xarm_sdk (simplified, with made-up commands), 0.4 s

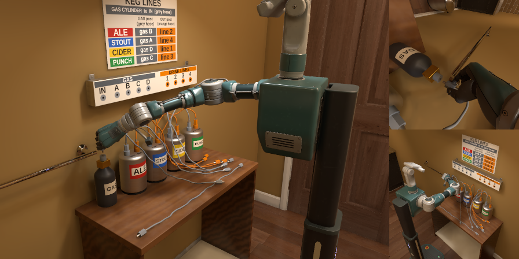R 739 128 267, 82 -27 -50, 14 95 -27, 3, tips 19 35 124, 16 61 125, 6 45 62, -10 43 56, -22 42 51. Base. Camera -152 961 727, 46 -83 -32, -87 -49 1
arm.set_servo_cartesian([739.0, 128.0, 267.0, -152.0, 55.2, -165.0])
arm.set_gripper_position(28)
arm.move_thumb(19.3, 34.8, 123.7)
arm.move_index(15.6, 60.8, 124.6)
arm.move_middle(6.2, 45.0, 62.1)
arm.move_ring(-10.5, 42.8, 56.1)
arm.move_little(-22.5, 41.6, 50.6)
base.move(0.0, 0.0, 0.0)

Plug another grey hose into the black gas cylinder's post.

arm.set_servo_cartesian([739.7, 129.2, 265.9, -147.0, 55.3, -160.8])
arm.set_gripper_position(0)
arm.move_thumb(18.9, 72.6, 102.8)
arm.move_index(23.6, 23.6, 103.5)
arm.move_middle(6.1, 45.7, 61.5)
arm.move_ring(-10.6, 42.8, 56.2)
arm.move_little(-22.1, 41.6, 50.6)
